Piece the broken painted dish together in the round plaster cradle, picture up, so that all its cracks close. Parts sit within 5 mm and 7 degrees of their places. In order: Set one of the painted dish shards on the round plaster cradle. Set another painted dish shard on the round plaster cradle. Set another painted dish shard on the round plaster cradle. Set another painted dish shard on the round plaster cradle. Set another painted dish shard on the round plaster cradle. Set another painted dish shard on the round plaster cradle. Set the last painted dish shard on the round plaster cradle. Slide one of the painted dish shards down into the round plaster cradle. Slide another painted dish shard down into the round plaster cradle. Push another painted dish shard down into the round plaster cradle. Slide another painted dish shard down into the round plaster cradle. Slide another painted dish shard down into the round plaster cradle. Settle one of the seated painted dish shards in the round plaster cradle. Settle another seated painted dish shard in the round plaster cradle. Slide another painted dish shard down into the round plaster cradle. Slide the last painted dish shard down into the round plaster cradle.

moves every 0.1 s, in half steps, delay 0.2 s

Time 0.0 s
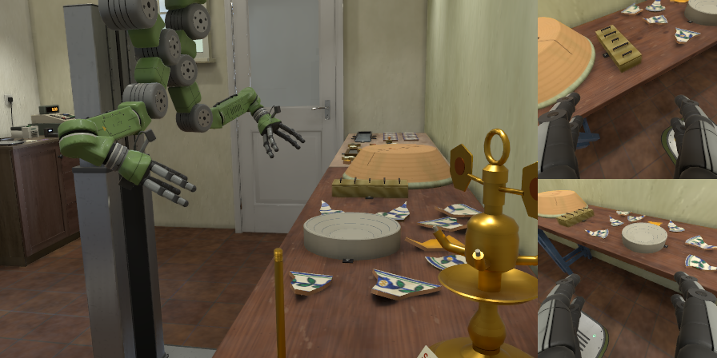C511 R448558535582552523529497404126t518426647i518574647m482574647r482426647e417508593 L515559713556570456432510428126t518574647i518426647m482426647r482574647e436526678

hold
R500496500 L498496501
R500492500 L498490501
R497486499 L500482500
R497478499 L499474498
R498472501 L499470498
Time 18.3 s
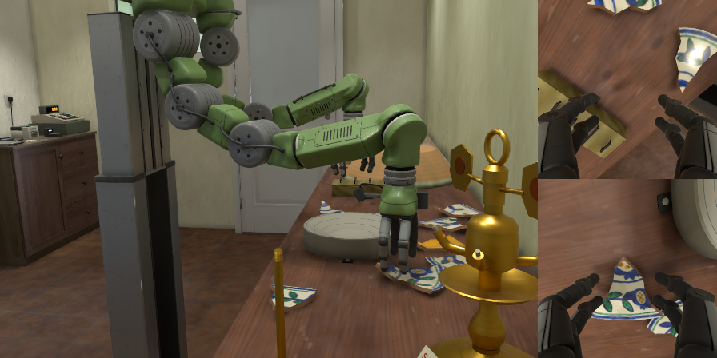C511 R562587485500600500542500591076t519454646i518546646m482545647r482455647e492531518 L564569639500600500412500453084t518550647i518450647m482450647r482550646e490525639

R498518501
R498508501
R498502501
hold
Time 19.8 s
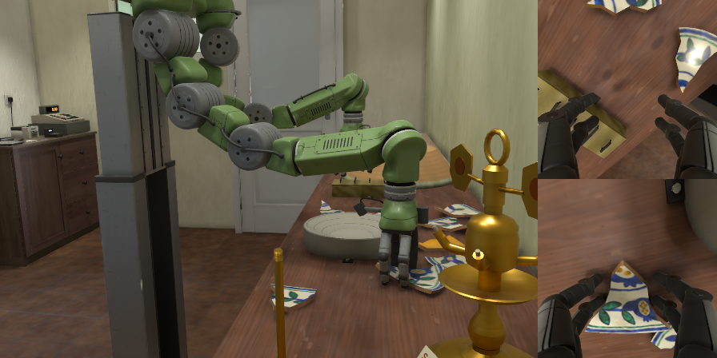C511 R562592485501600500542500591065t519460646i518541646m482542647r482457647e492532518 L564569639500600500412500453084t518550647i518450647m482450647r482550646e490525639

Rt500505500i500495500m500495500r500505500
Rt500505500i500495500m500495500r500505500
Rt500505500i500495500m500495500r500505500
Rt500504500i500495500m500499500r500501500
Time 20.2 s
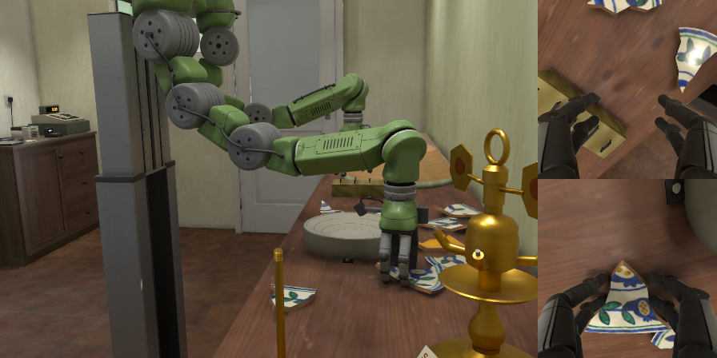C511 R562592485501600500542500591054t519467646i518536646m482539647r482459646e492532518 L564569639500600500412500453084t518550647i518450647m482450647r482550646e490525639

Rt500505500i500495500m500501500r500500501
Rt500505500i500495500m500501500r500500501
Rt500505500i500495500
Rt500499500i500495500
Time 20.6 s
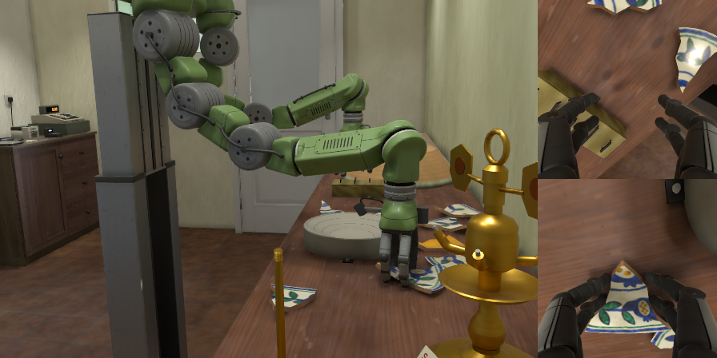C511 R562592485501600500542500591043t519472646i518532646m482540647r482460647e492532518 L564569639500600500412500453084t518550647i518450647m482450647r482550646e490525639

Rt500502500i500497500m500496500r500504500
Rt500507498i500491498m500490499r500511498
Rt500512496i500485496m500483497r500517497
Rt500512497i500483496m500482497r500518497
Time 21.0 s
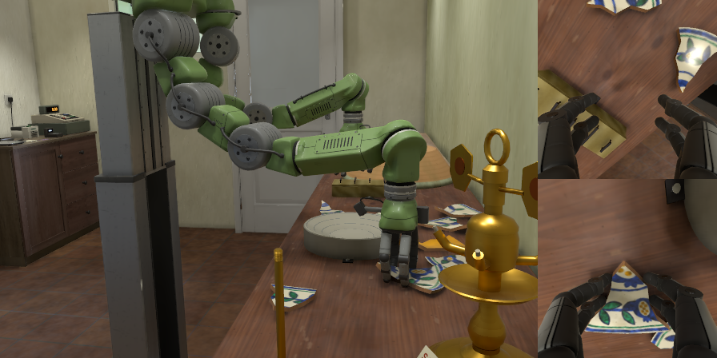C511 R562592485501600500542500591040t519474647i518530646m482539647r482461647e492532518 L564569639500600500412500453084t518550647i518450647m482450647r482550646e490525639

Rm500482497
hold
Rt500510497i500485496
Rr500516498
hold
R496502501
R496500501
R496494501
R496486501
R498482501
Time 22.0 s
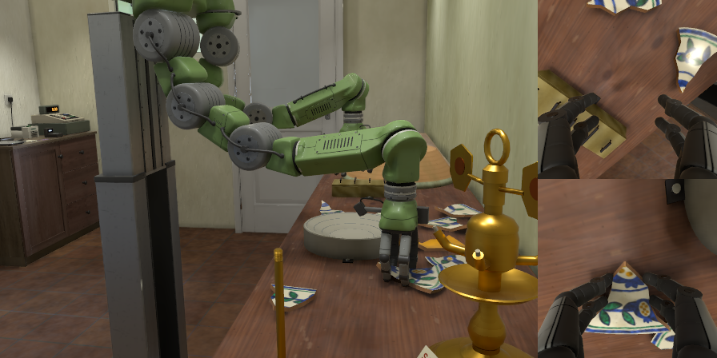C511 R562592485500600500542500591037t519475646i518529646m482538646r482463646e492532518 L564569639500600500412500453084t518550647i518450647m482450647r482550646e490525639

R498484501
R498488501
hold
hold
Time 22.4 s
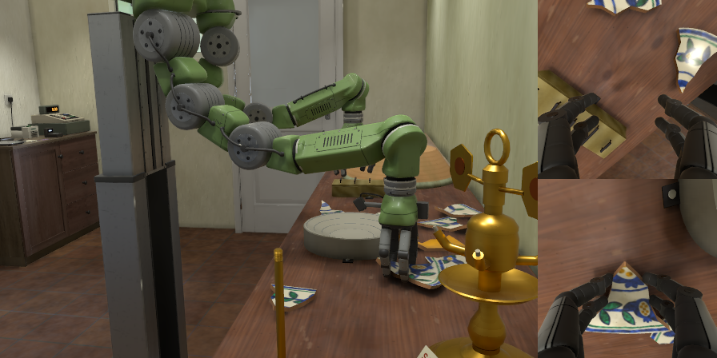C511 R562589485500600500542500591037t519475646i518529646m482538646r482463647e492531518 L564569639500600500412500453084t518550647i518450647m482450647r482550646e489525639

hold
R499488504 L498502492500502500500
R499474509 L496506482500504500500
R498452515500502500500 L493514464500506500500
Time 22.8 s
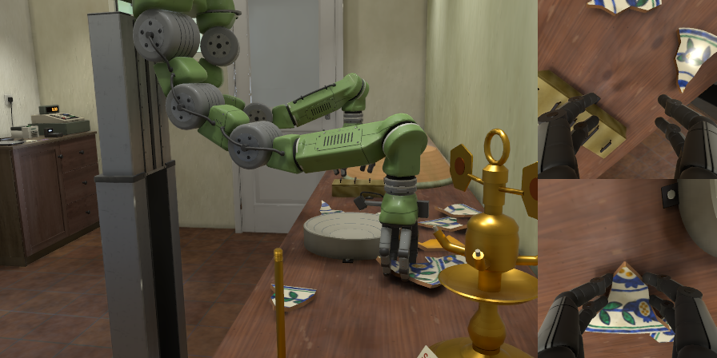C511 R562588485500600500542500591037t519475646i518529646m482538646r482463647e492531518 L564569638500600500412500453084t518550647i518450647m482450647r482550646e489525638

R498438526 L489522447499508498500
R499432542498502501500 L481526435497512499500
R501434556498504501500 L470528430498516501500
R501448571 L457530432500516500500
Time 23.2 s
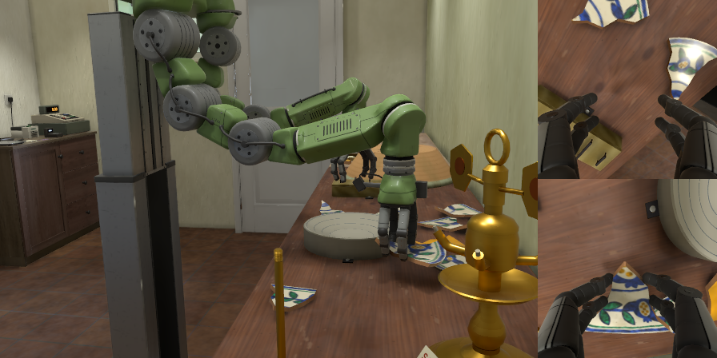C511 R562577490500600499543500590037t519475646i518529646m482538646r482463647e492528521 L563573628500600500409500459084t518550647i518450647m482450647r482550646e487527636

R502464585500502500500 L447530437500514500500
R502480598500504500500 L442524449498514501500
R503492604 L442518462498512501500e459516502
R503502602500502500500 L449514470498510501500e464514505
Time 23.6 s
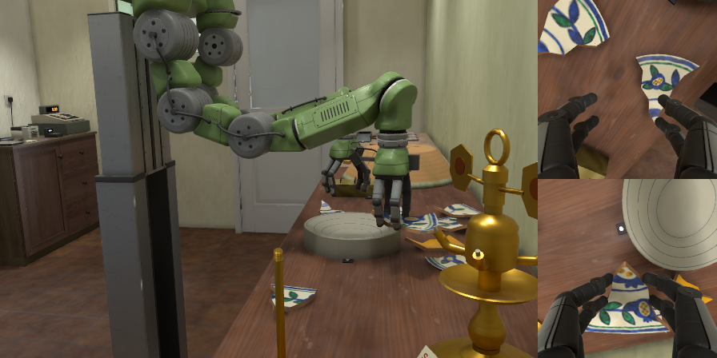C511 R563569508501600498546501589037t519475646i518529646m482538646r482463647e490526529 L552579614500600501405500470084t518550647i518450647m482450647r482550646e479530634

R504506591500502500500 L457512478498508501500e470508505
R502506573500502500500 L472508486e480504504
R501506556500502500500 L483506493500502500500
R499504538 L491502497500502500500
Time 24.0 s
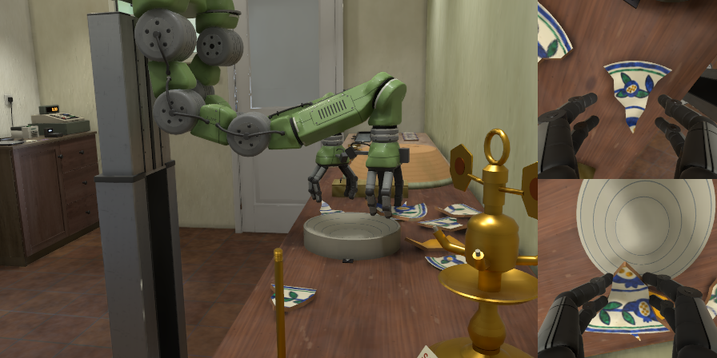C511 R563570527500600498547502588037t519475646i518529646m482538646r482463647e489527537 L543582609500600500403500475084t518550647i518450647m482450647r482550646e472532636

R498502521
R499502509
hold
R498498501
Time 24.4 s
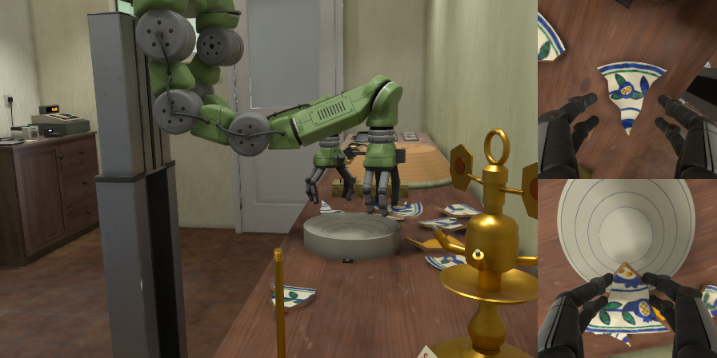C511 R563571533500600498548502588037t519475646i518529646m482538646r482463647e488527539 L542583608500600500403500476084t518550647i518450647m482450647r482550646e471533636

hold
L497500499
R498502501 L497504499
R497508499 L497512497
R497516499 L496524495
R497522499 L496532495
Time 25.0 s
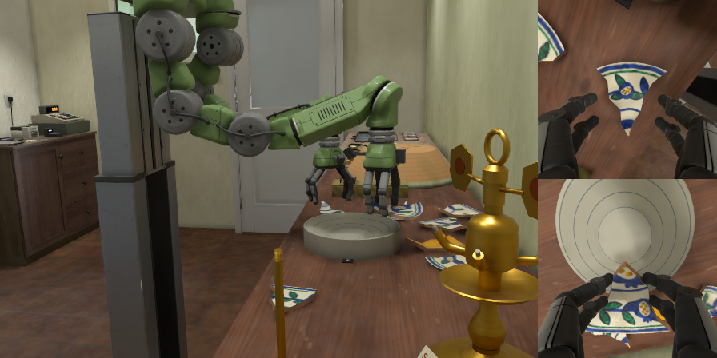C511 R564572533500600498548502588037t519475646i518529646m482538646r482463647e488528539 L542583608500600500403500476084t518550647i518450647m482450647r482550646e471533636

R497524499 L499534496
R497524499 L497532499
R497520499 L498522501
R498514501 L498512501
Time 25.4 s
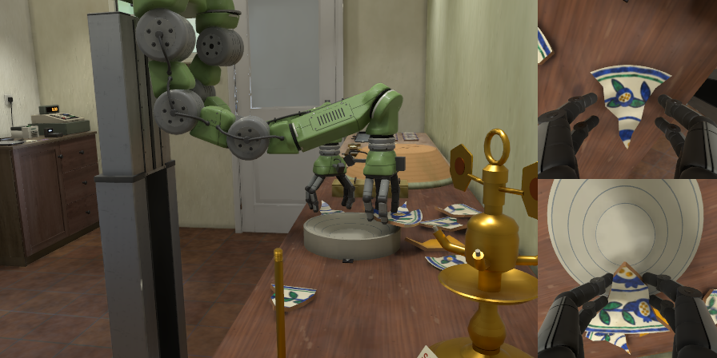C511 R563577532500600498548502588037t519475646i518529646m482538646r482463647e487530539 L542590607500600500403500476084t518550647i518450647m482450647r482550646e471536636

R498508501
R498504501e504510501 Le502498499
hold
hold
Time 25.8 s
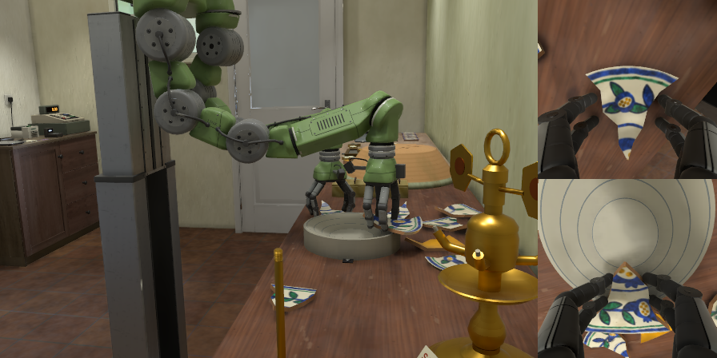C511 R563580532500600498548502588037t519475646i518529646m482538646r482463647e487532539 L542593607500600500403500476084t518550647i518450647m482450647r482550646e471536636

hold
hold
Rt500505498i500492498m500491499r500508499 Lt500495500i500505500m500505500r500494500
R498500501t500500499i500499500m500499500r500501500
Rt500499500i500501500m500501500r500499500 Li500505500m500505500
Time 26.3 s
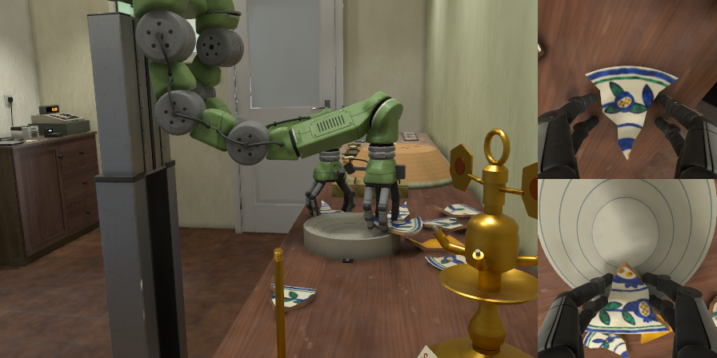C511 R564580532500600498548502588038t519475646i518529646m482538646r482462647e487532539 L542593607500600500403500476083t518549647i518450647m482450647r482549646e471536636

Rt500499500i500502500m500502500r500499500 Li500505500m500505500r500494500
Rt500498500i500502500m500502500r500498500 L498502501i500505500m500505500
Rt500498500i500502500m500503500r500498500 Lt500499499i500505500m500505500r500494500
Rt500488500i500509500m500508500r500492500 Lt500497499i500505500m500505500r500495500
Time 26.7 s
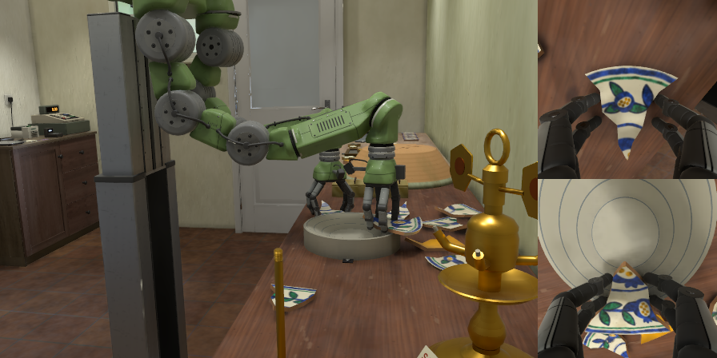C511 R564580532501600498548502588043t519472646i518531646m482541646r482460647e487532539 L542593607500600500403500476074t518545647i518455646m482455646r482544646e471536636

R498498501r500494500 Lt500495500i500505500m500505500r500495500
Rt500491500m500508500r500498500 Lt500500501i500501500m500505500r500495500
Rm500507500r500502500 Lt500501500m500505500r500495500
Rr500504500 Lm500505500r500495501
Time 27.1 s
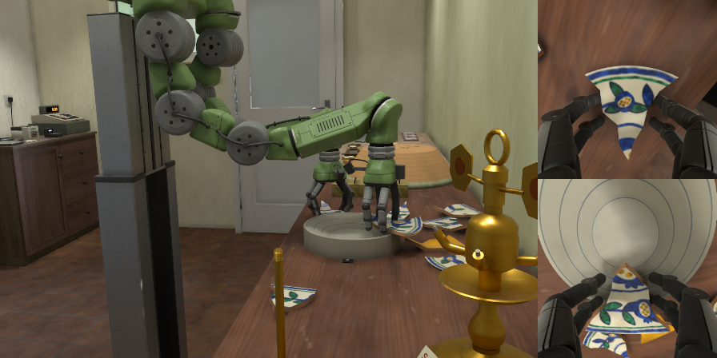C511 R563580532501600498548502588062t519461646i518539646m482546646r482455647e487532539 L542593607500600500403500476071t518544647i518457646m482460646r482540646e471536636

Rr500504500 Lm500505500r500495501
Rm500505500 Lm500505500
Lm500505500r500495500
Rm500506500 Lm500505500
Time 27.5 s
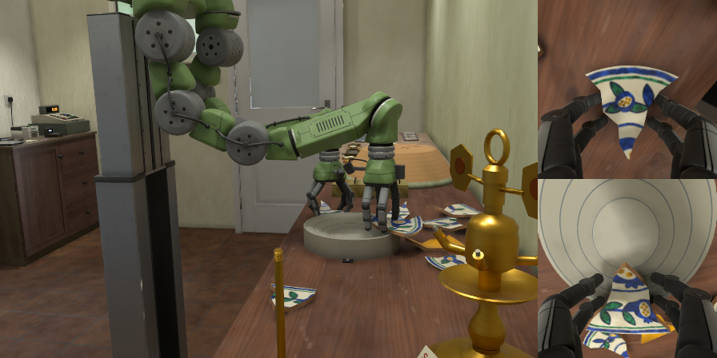C511 R563580532501600498548501588064t519460646i518540646m482547647r482459647e487532539 L542593607500600500403500476072t518545646i518457646m482465646r482537647e471536636

Lm500505500r500495500
Lm500505500r500495500
Lm500505500r500495500
Lm500505500
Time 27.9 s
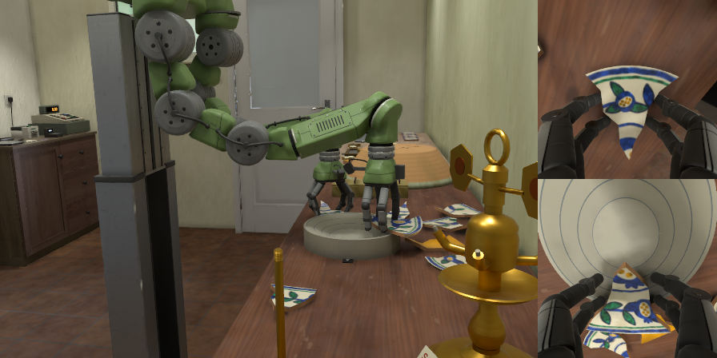C511 R563580532501600498548501588064t519460646i518540646m482547647r482459647e487532539 L542593607500600500403500476072t518545646i518457646m482469646r482535647e471536636

Lm500505500r500495500
Rm500507500 Lt500497500i500504500m500503499r500496499
Lt500492500i500511499m500510498r500490498
Lt500487499i500517498m500516496r500484497
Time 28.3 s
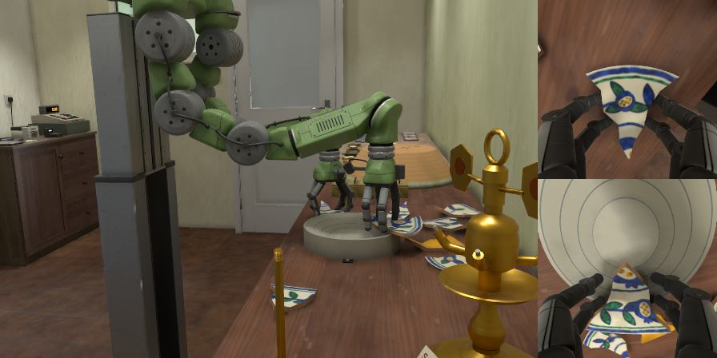C511 R563580532501600498548501588064t519460646i518540646m482547647r482459647e487532539 L542593607500600500403500476071t518544646i518457646m482471647r482534647e471536636

Lt500487499i500519498m500517496r500483497
hold
hold
Lm500515496
